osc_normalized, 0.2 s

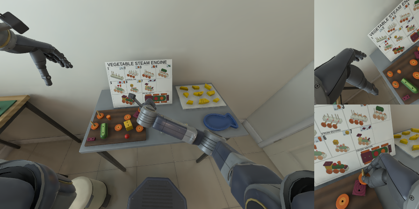R 522 112 83, 35 54 -77, 84 -54 0, 0, tips 15 37 124, 16 57 125, 6 45 63, -10 41 56, -22 41 51. L 451 386 358, 0 0 -100, -100 0 0, 96, tips 15 12 123, 21 -106 124, 4 -106 125, -13 -107 122, -28 -104 102. Base. Camera 112 5 578, 66 2 -75, 3 -100 0

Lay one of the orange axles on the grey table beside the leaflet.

[0.067, -0.287, -0.037, 0.002, 0.001, -0.079, 1.00, 0.000, 0.000, 0.000, 0.000, 0.000, 0.000, 0.000, 0.000, 0.000, 0.002, 0.011, -0.004, 0.000, 0.000, 0.000, 0.000, 0.000, 0.000, 0.000, 0.000, 0.000, -1.00, 0.000, 0.000, 0.000, 0.000, 0.000, 0.000, 0.000, 0.000, 0.000, 0.000, 0.000, 0.000, 0.000, 0.000, 0.000, 0.000, 0.000, 0.000]
